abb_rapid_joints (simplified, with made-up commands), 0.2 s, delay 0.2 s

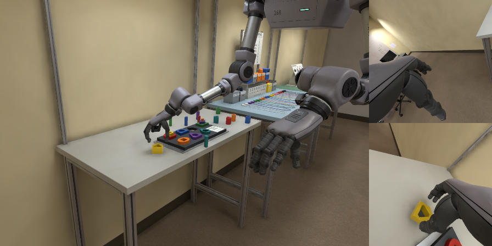R joints 9 -3 61 -31 -40 47, 513 -285 912, 0 0 -100, 88 -48 0, 61, tips 15 8 124, 24 85 125, 5 85 125, -11 40 66, -27 38 59. L joints -3 20 105 22 -58 -7, 493 357 1074, 12 3 -99, -98 18 -11, 96, tips 15 12 123, 26 -105 124, 5 -106 125, -16 -106 122, -40 -102 103. Torso joints 726. Base. Camera 942 713 1340, -47 -83 -31, -87 49 2
T_ROB_R: MoveAbsJ [8.8,-3.2,61.2,-31.0,-40.3,46.8], v10, fine, tool0;
T_ROB_R: g_MoveTo 61.5;
T_ROB_R: Set_thumb [15.1,8.4,124.2];
T_ROB_R: Set_index [24.0,84.9,124.9];
T_ROB_R: Set_middle [5.0,85.0,125.4];
T_ROB_R: Set_ring [-11.3,39.9,65.6];
T_ROB_R: Set_little [-27.1,37.8,59.1];
T_ROB_L: MoveAbsJ [-2.5,20.0,105.1,22.1,-58.1,-6.7], v10, fine, tool0;
T_ROB_L: g_MoveTo 96.0;
T_ROB_L: Set_thumb [15.0,12.0,123.1];
T_ROB_L: Set_index [25.9,-105.4,124.4];
T_ROB_L: Set_middle [5.0,-106.2,125.3];
T_ROB_L: Set_ring [-16.1,-106.4,121.7];
T_ROB_L: Set_little [-39.7,-102.0,103.2];
Set_torso [725.8];
Set_base [0.0,0.0,0.0];

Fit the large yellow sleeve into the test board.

T_ROB_R: MoveAbsJ [9.1,-3.1,60.0,-31.4,-39.5,47.4], v30, fine, tool0;
T_ROB_R: g_MoveTo 61.8;
T_ROB_R: Set_thumb [15.2,7.7,124.2];
T_ROB_R: Set_index [23.6,85.0,124.9];
T_ROB_R: Set_middle [5.0,85.2,125.5];
T_ROB_R: Set_ring [-11.4,39.9,65.7];
T_ROB_R: Set_little [-27.4,37.8,59.1];
Set_base [0.2,-0.1,0.0];
